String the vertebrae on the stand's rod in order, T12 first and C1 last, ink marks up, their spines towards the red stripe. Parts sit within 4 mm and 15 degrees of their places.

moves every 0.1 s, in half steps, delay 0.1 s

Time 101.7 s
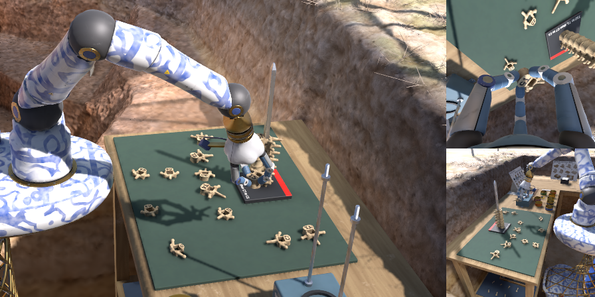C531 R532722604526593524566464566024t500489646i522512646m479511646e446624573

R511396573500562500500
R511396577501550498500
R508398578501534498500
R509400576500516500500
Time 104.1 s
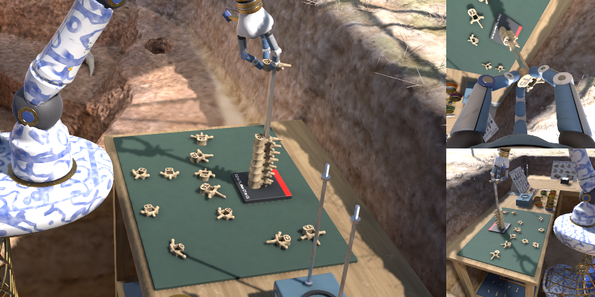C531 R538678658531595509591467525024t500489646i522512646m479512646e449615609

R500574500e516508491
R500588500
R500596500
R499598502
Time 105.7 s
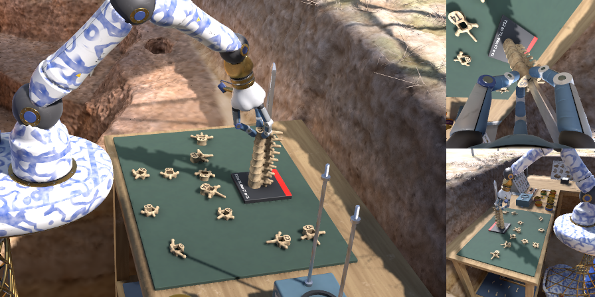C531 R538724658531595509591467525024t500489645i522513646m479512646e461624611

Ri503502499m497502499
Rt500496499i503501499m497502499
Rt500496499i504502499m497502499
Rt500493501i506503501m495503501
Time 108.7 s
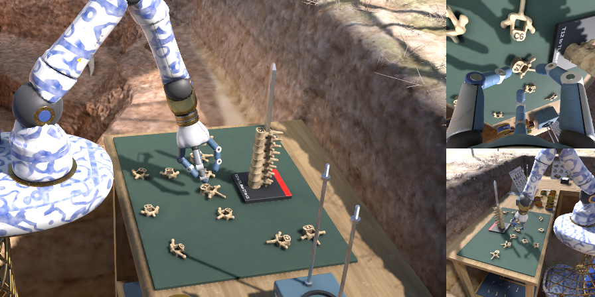C531 R503756652530595487586467461051t500474646i532519646m468519646e454624638

hold
hold
hold
R500516500t500504500i496498500m504498500
R500532500e517522518
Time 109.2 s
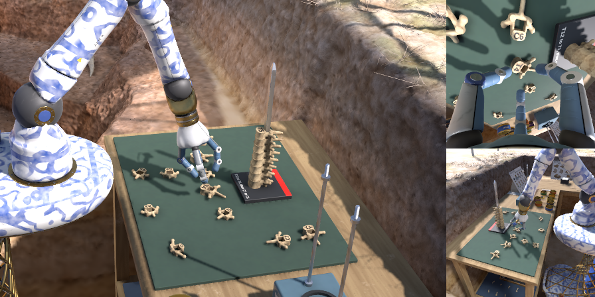C531 R503756652530595487586467461051t500474646i532519646m468519646e454624638

R500538500i496498500m504498500
R501536498t500504500i496498500m504498500
R500530500i496498500m504498500
R500520500t500504500i496498500m504498500
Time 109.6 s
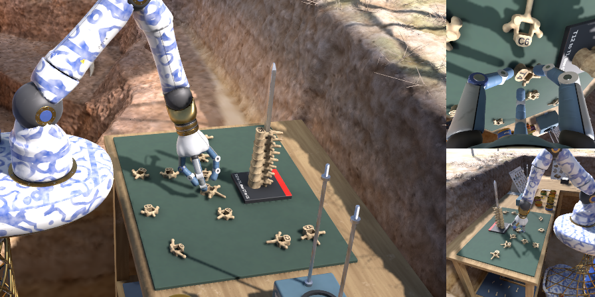C531 R503764652530595487586468461040t500479646i527516646m473516646e457630645

R500508500t500504500i497498500m504498500
R498502499i497497500m504498500
Rt500503500i497498500m504497500
Rt500503500i496498500m504497500
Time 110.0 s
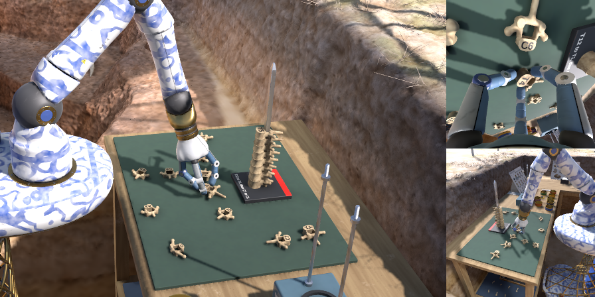C531 R503766652530595487586468461031t500484646i523513646m477514646e457631646

Rt500503500i496498500m504497500
Rt500503501i501500500m499500500
Rt500503501i501501500
Rt500501499i495498498m505498498
Rt500505497i488494496m511494496
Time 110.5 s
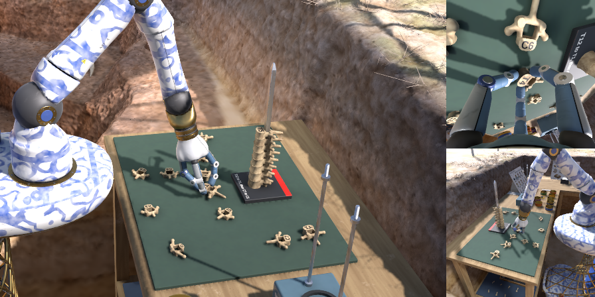C531 R503766652530595487586467461028t500488647i523513647m477513647e457631646

Rt500509494i484490493m516491493
Ri484491493m516492493
Rt500509495
Ri485493493
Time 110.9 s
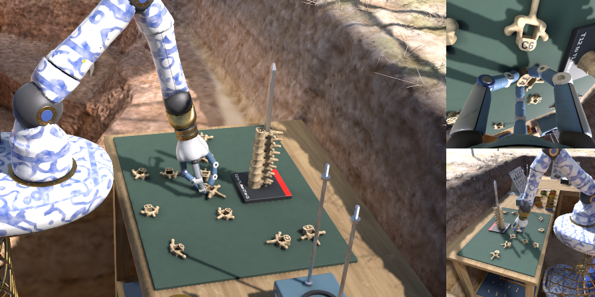C531 R503766652530595487586467461023t500489645i521511646m479511646e457631646

R500500500
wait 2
R500480500
R500458500
R501430498
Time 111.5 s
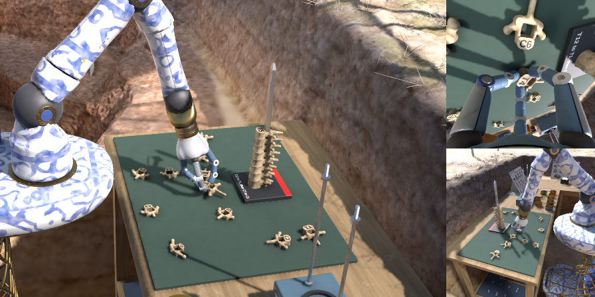C531 R503762652530594487586467461023t500489645i521511646m479511646e456628642

R504406498
R508388496
R511378495
R512374496
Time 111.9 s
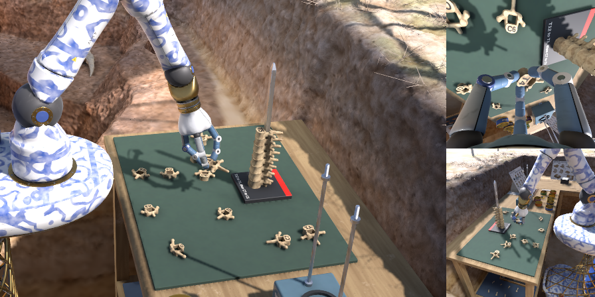C531 R504742652530594487586467461023t500489645i521511646m479511646e449618631

R511374498
R512374496
R512374496
R514374497
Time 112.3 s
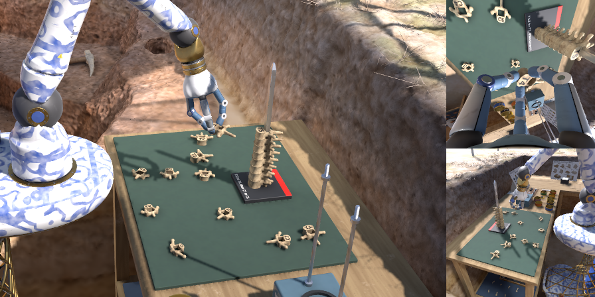C531 R507714651531594487586467461023t500489645i521511646m479511646e434609621

R517374497500496500500
R521376497500482500500
R524378500500466500500
R528386502499454502500
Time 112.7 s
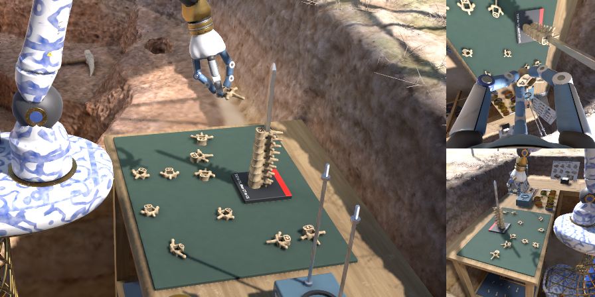C531 R511687650532594490589467469023t500489645i521511646m479511646e423606617

R529396503500450500500
R537418506500456500500
R547440512498460499500
R563468521498462499500e561514495
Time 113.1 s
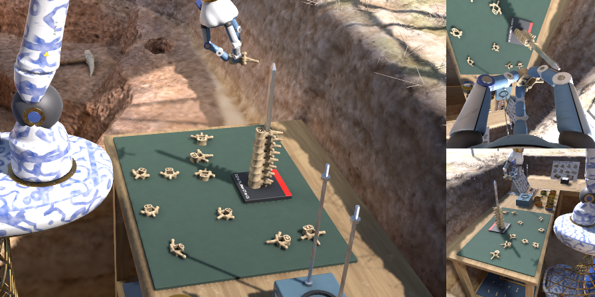C531 R518667652533594501594467501023t500489645i521511646m479511646e422606616

R574488526500464500500
R575502521501472498500
R563510518501482498500
R544510513501492498500
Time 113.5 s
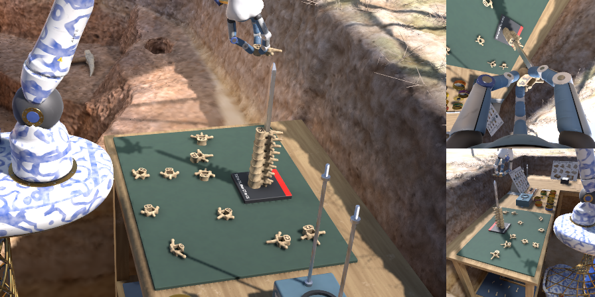C531 R534665657532594509591467525023t500489645i521511646m479511646e441611616

R530506506
R516502501
hold
R500500500
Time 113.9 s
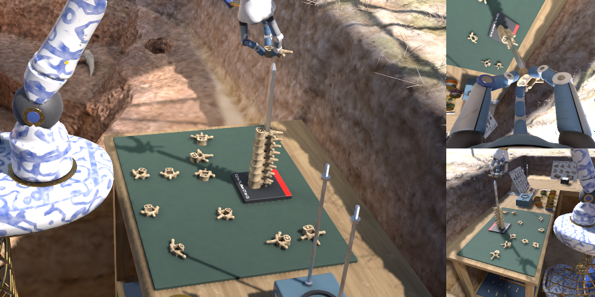C531 R539666658532594510591466525023t500489645i521511646m479511646e445613616

hold
hold
R500514500499498502500
R500528500498498503500
R500536500
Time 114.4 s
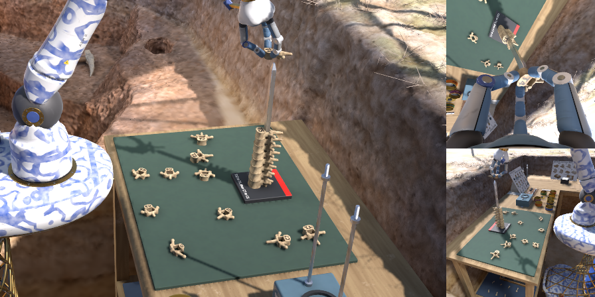C531 R539669658531594509591467526023t500489645i521511646m479511646e445614616

R497540501
R498542499
R500548500
R500568500
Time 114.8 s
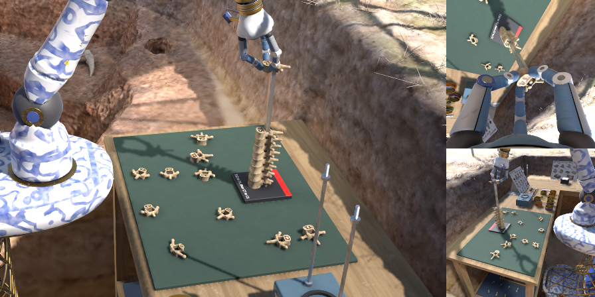C531 R538679658531595509591468526023t500489645i521511646m479511646e446614616

R500588500
R500600500
R500602500
R500594500
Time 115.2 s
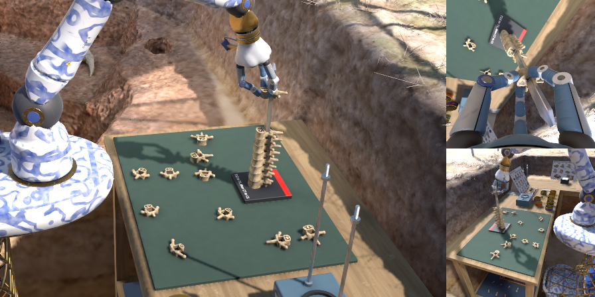C531 R538697658531595509591468526023t500489645i521511646m479511646e448615617

R498584499
R498570499
R500554500
R499538502
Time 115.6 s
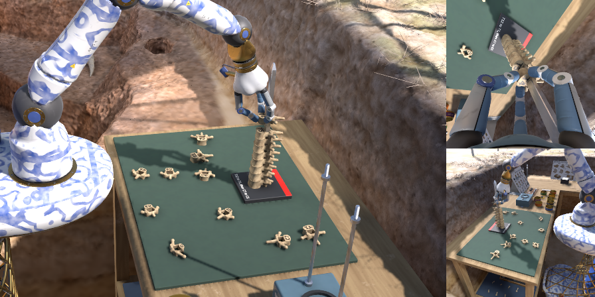C531 R538716658531595509591468526023t500489645i521511646m479511646e454619618

R498524499
R498512499
hold
hold
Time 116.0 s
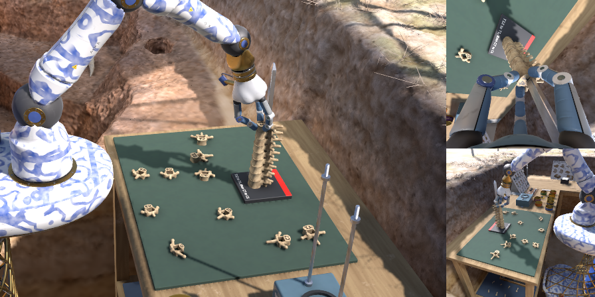C531 R538719658531595509591467526023t500489645i521511646m479511646e455620619

hold
Rt500496499i503502499m497502499
hold
Rt500496499i503502499m497502499
Rt500495499i504502499m497502499
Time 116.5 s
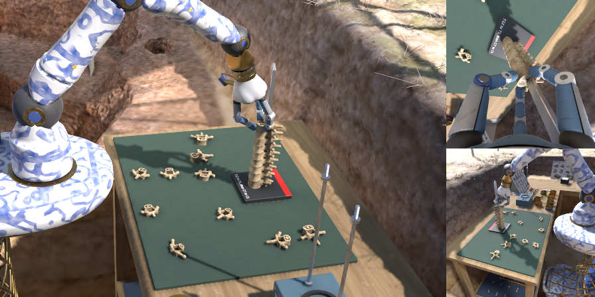C531 R538719658531595509591467526030t500485644i524513645m477512645e455620619

Rt500493501i505503501m495503501
Rt500492502i506505501m494504501
Ri506505502m493505502
Rt500497502m494504501
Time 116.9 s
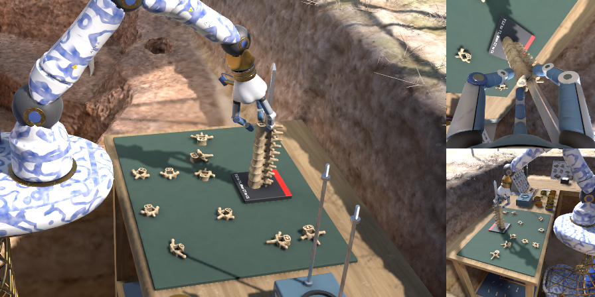C531 R538719658531595509591467526045t500477646i530517646m471516646e455620619

hold
hold
R482494495
R463490490
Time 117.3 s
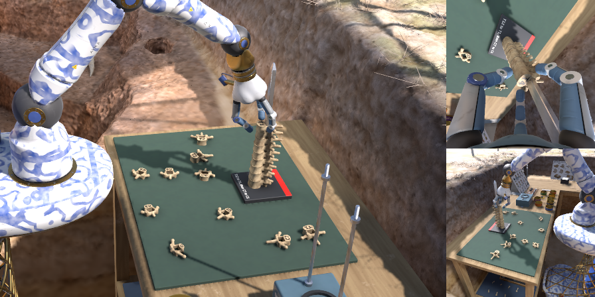C531 R537719658531595509591468526050t500476647i532519647m467518647e454619619

R447484489
R439486490
R439502505
R441520523
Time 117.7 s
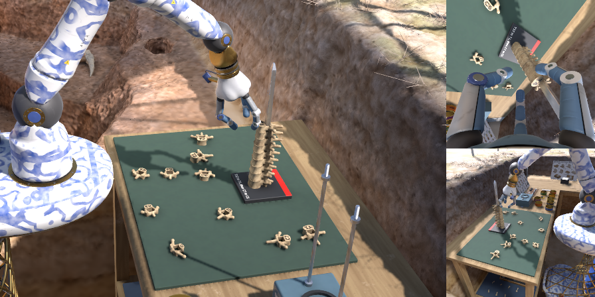C531 R524717657532594509591467526050t500476647i532519647m467518647e444613618

R444540544
R443554560
R442560565
R444560566500498500500
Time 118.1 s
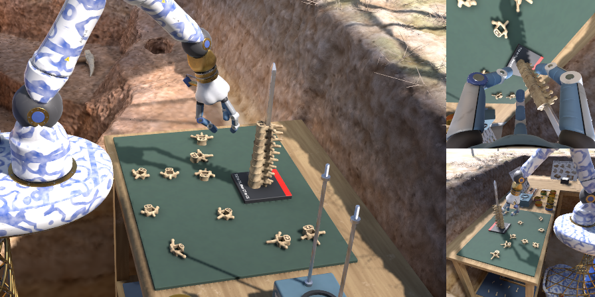C531 R513726667531595509591468526050t500476647i532519647m467518647e443613623

R444564568500490500500
R445570574502484501500
R449568569502480501500
R456562557501480498500
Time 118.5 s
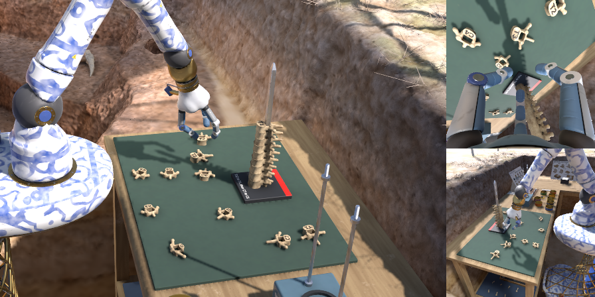C531 R501741682530595512589468534050t500476647i532519647m467518647e445618636

R470554540501486498500
R483548525500490500500
R493538510
R497528501
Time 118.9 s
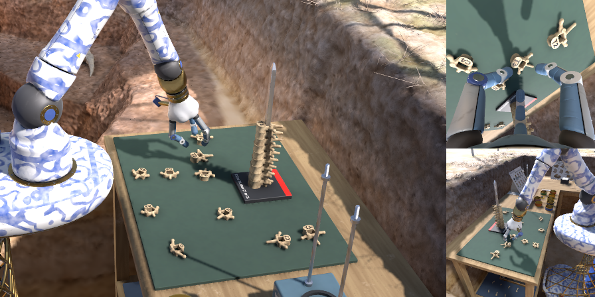C531 R495754690529595515585468542050t500476647i532519647m467518647e446625650

R498514499
R500504500
hold
hold
R501516498t500503500i497498500m503499500
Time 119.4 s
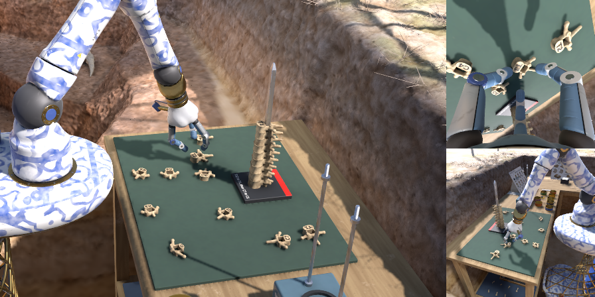C531 R495756690529595515585468542050t500476647i532519647m467518647e446626652

R501532498t500505500i495497500m505498500
R500538500t500505500
R500536500t500505500i495497500m504498500
R500530500501500498500t500505500i495497500m504497500
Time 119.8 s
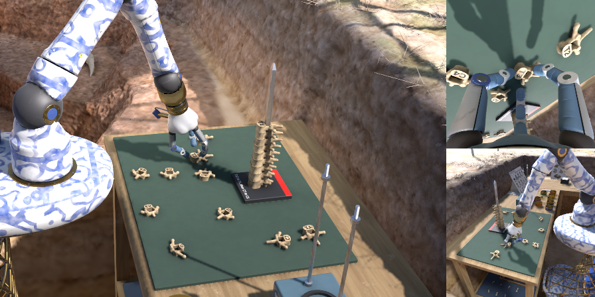C531 R495763690529595515585468543039t500481647i527516647m472516647e447631658

R500520500t500505500i495497500m504497500
R500510500t500505500i495497500m504498500
Rt500505500i495497500m504498500
Rt500505500i495497500m504498500
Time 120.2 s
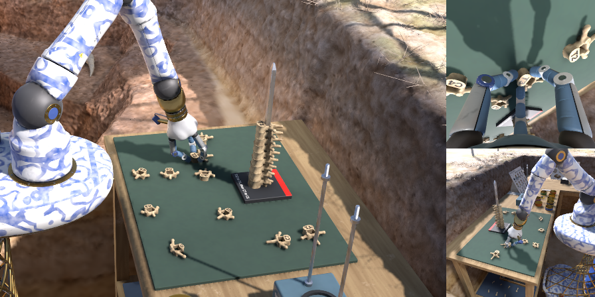C531 R495766690529594515584467542027t500488647i522512647m476514647e446633661

R500500500t500505500i495497500m504498500
Rt500502499i497498499m503498499
Rt500506496i491495495m509495496
Rt500510494i485492492m514492493
Rt500511494i484491492m516491493
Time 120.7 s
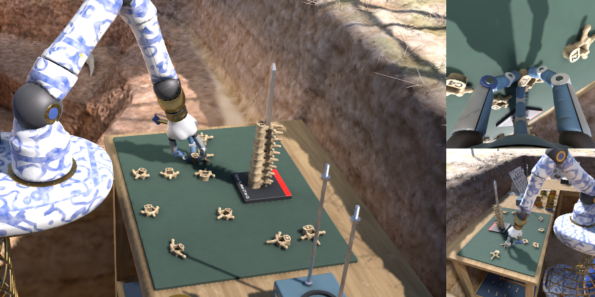C531 R495766690529594515584467542024t500490647i520511647m478513647e446633661

Rm515492493
hold
R500496500i485493493
R500482500
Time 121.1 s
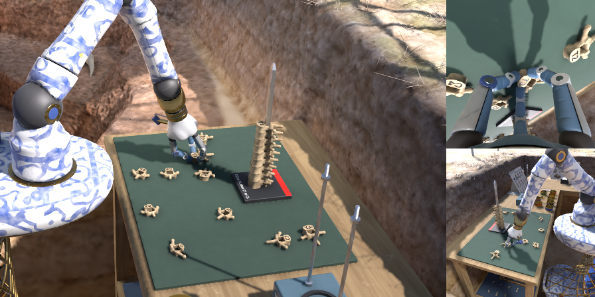C531 R495766690529594515584467542022t500491646i519510646m478512646e446633661

R501462498
R504436501500502500500
R512412503500506500500e507450418
R520394506500512500500
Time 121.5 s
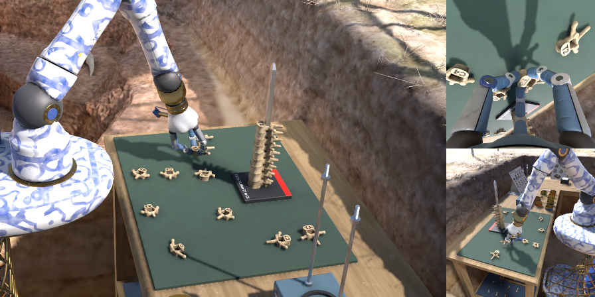C531 R496756690530594515585467541022t500491646i519511646m478512646e446625649

R527384506500516500500
R529382503499518502500
R531384497499518502500
R534386489502514501500
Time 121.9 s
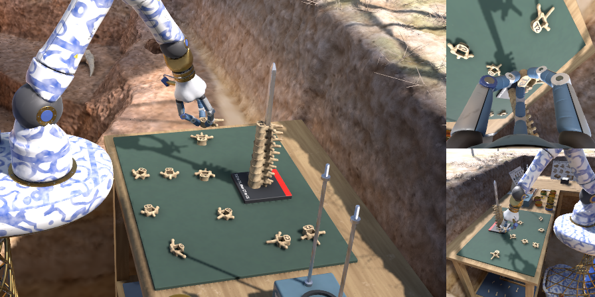C531 R501734691531594511589467532022t500491646i519511646m478512646e444618638

R539388481502510501500
R542390473
R543392469
R545394463
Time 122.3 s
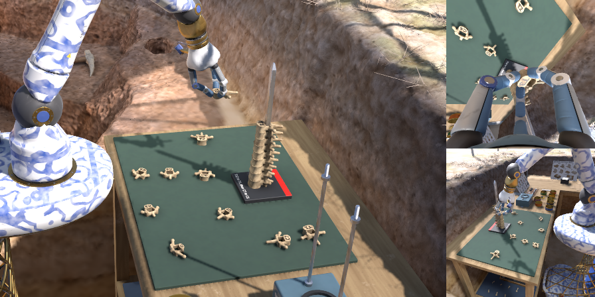C531 R510706686532594510591467525022t500491646i519511646m478512646e437611627

R546396456
R548400450
R549406446
R547412445
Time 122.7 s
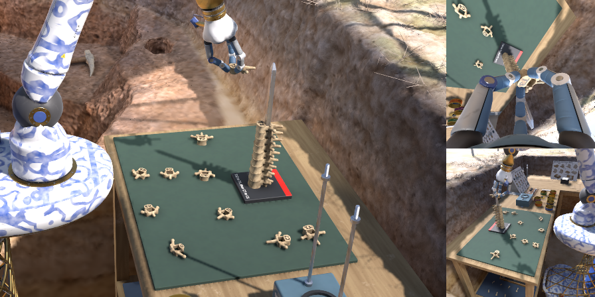C531 R519686678532594510591467525022t500491646i519511646m478512646e435610623

R546420446
R542436451
R540454459
R539476464
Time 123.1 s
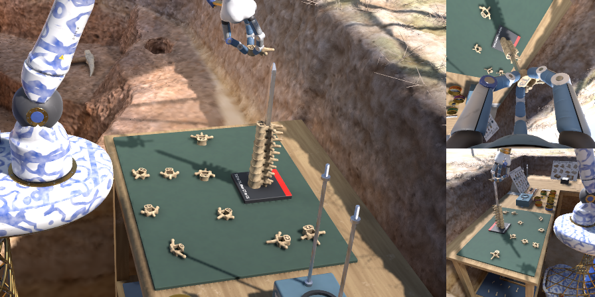C531 R529668666532594510591467526022t500491646i519511646m478512646e438610620

R538496468
R533504476
R523506484
R510502492
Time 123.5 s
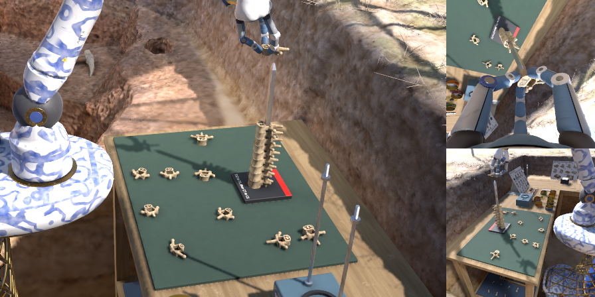C531 R538666659532594510591467525022t500491646i519511646m478512646e444613619

R502502497m516493494
hold
R500500500
hold
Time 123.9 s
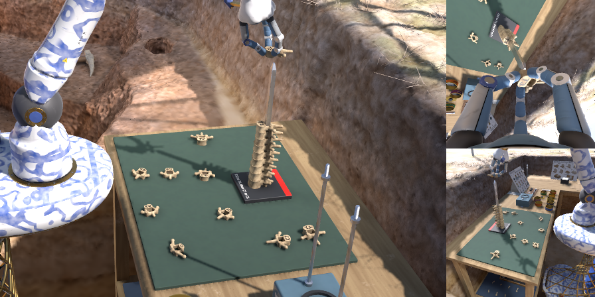C531 R539666658532594509591467525022t500491646i519511646m478512646e444613619

hold
R499514502497504501500
R498528503497506501500
R498534503499504502500
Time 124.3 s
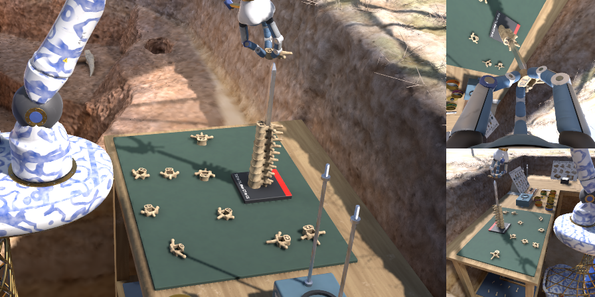C531 R538668658532594508591467524022t500491646i519511646m478512646e444613619

R500536500
R500538500500502500500
R500544500
R498558499
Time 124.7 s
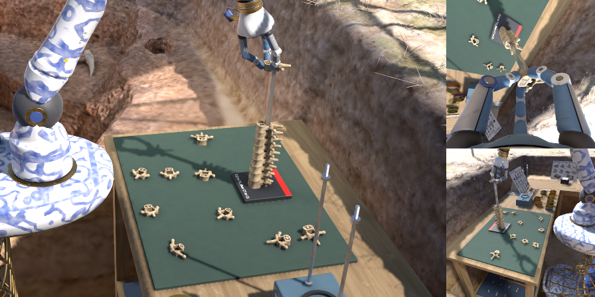C531 R538678658531595507592468522022t500491646i519511646m478512646e444614620

R500576500
R500588500e518508495
R500594500
R501590498
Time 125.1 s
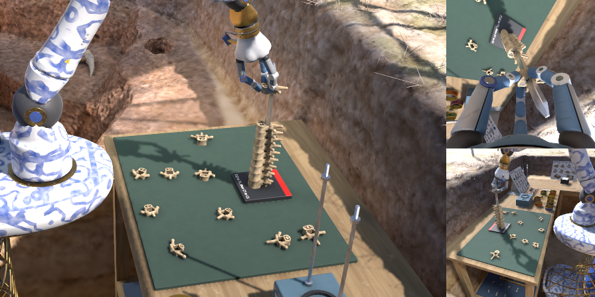C531 R538697658531595507592468522022t500491646i519511646m478512646e448615620

R499578502i484494493m516493493
R500564500
R500550500
R498536499
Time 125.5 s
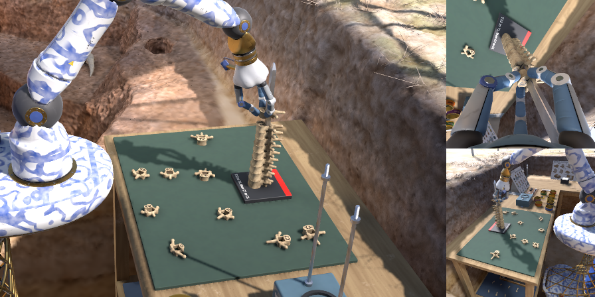C531 R538712659531595507592468522022t500491646i519511646m478512646e452618621

R500522500
R500512500
hold
hold
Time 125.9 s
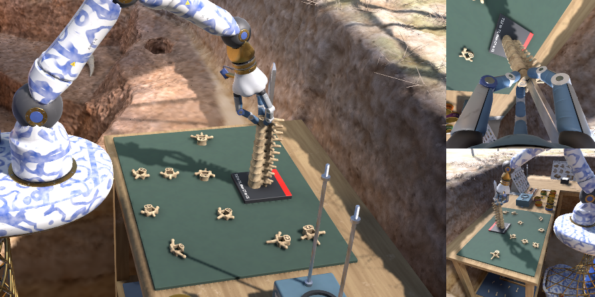C531 R538715659531595507592468522022t500491646i519511646m478512646e453619621

Rt500496499i504502499m496502500
Ri503502499m497502499
Rt500496499i503502499m497502499
Rt500496499i504502499m496502499
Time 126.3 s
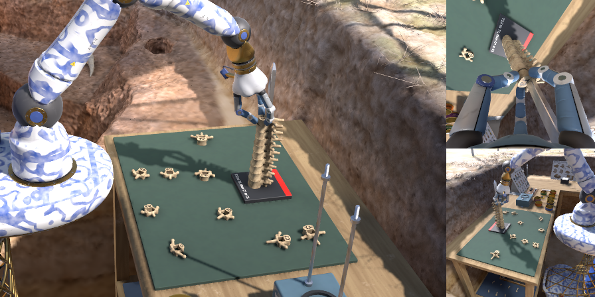C531 R538715659531595507592468522028t500487645i522513645m476514646e453619621

Rt500494501i505503501m494503501
Rt500492501i506504501m494504501
Rt500491502i507504501m495503501
Ri506503501
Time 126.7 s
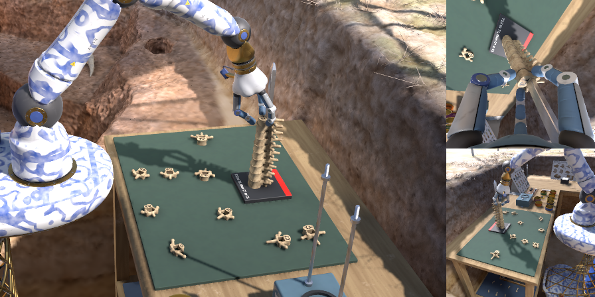C531 R538715659531595507592468522041t500481645i527516646m470517646e453619621

Rm498501500
Ri503501500
hold
Ri501501500
R497498498
R482494495
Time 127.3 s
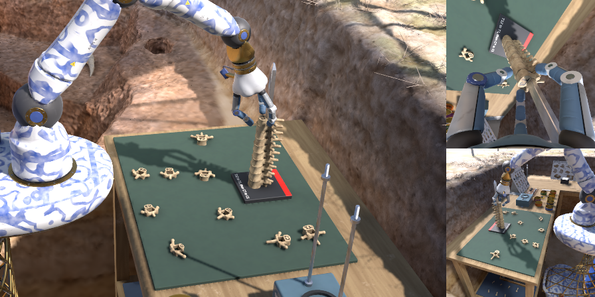C531 R538715659531595507592468522050t500476646i532518646m468519646e453618621

R465490491
R450486488500498500500
R443486491500494500500
R449498507500488500500
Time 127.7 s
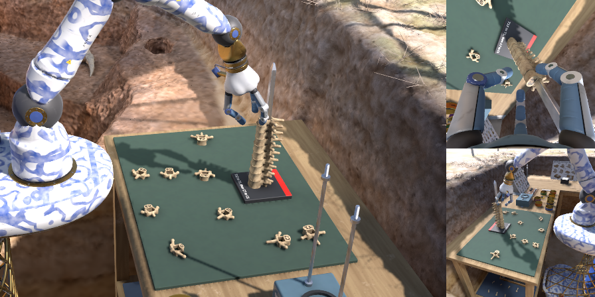C531 R531713657532595507592467523050t500476646i533519647m468519646e447615620

R461516529499480502500
R471536558501464503500
R475550580502446501500
R473560590500432500500
